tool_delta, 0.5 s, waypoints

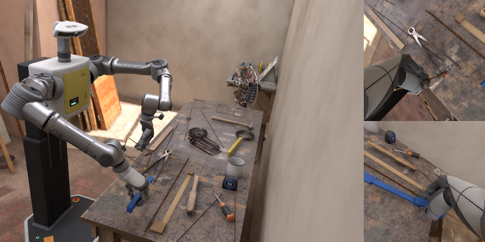R -107 771 950, -3 100 9, 95 5 -31, 19, tips 16 34 133, 25 68 137, 6 70 138, -11 72 131. L -135 730 1279, -37 74 -57, -27 -67 -69, 0, tips 18 -47 134, 26 -56 136, 6 -51 135, -12 -55 131. Base. Camera 865, 4 41 91, 100 -9 0

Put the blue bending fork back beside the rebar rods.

R504500497500500500485t507522492i499486495m500491497r500498499 L500497497500500500500t500493498i498506498m500500499r500501500 B500500501
